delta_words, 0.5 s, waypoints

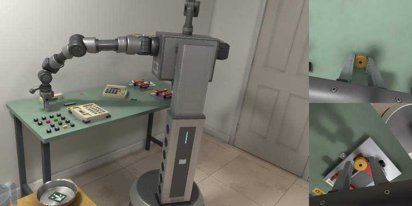R 216 624 2024, 0 100 0, 26 0 -97, 36. L -621 676 1530, 0 100 0, -60 0 80, 25. Base. Camera 692, 4 35 94, 99 -10 0

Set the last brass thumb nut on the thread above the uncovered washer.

R right 17 up 25 near 5 tipaway 0 L right 17 up 40 away 14 tipaway 0 close 10 B500500500
